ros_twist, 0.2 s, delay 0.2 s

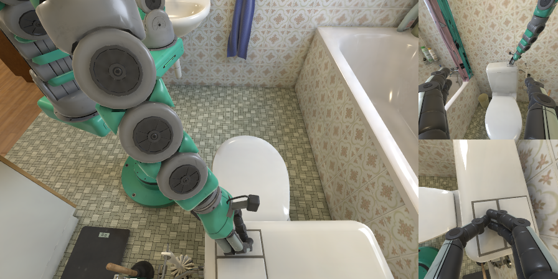R 647 -399 833, 55 -4 -84, 28 -93 23, 0, tips 0 -4 144, 12 4 146, -12 5 145. L 439 230 1132, 61 -78 -14, -79 -57 -24, 126, tips 0 75 145, 12 -74 147, -12 -74 147. Camera 629 -511 1300, -26 55 -79, 92 40 -2

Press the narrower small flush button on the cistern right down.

right_twist: {linear: {x: -0.055, y: 0.003, z: 0.179}, angular: {x: 0.00, y: 0.00, z: 0.00}}
right_gripper: {position: 0.000}
right_thumb: {thumb_x: 0.000, thumb_y: -0.017, thumb_z: 0.011}
right_index: {index_x: 0.000, index_y: 0.017, index_z: 0.009}
right_middle: {middle_x: 0.000, middle_y: 0.014, middle_z: 0.008}
left_twist: {linear: {x: 0.000, y: 0.000, z: 0.000}, angular: {x: 0.00, y: 0.00, z: 0.00}}
left_gripper: {position: 0.126}
left_thumb: {thumb_x: 0.000, thumb_y: 0.000, thumb_z: 0.000}
left_index: {index_x: 0.000, index_y: 0.000, index_z: 0.000}
left_middle: {middle_x: 0.000, middle_y: 0.000, middle_z: 0.000}
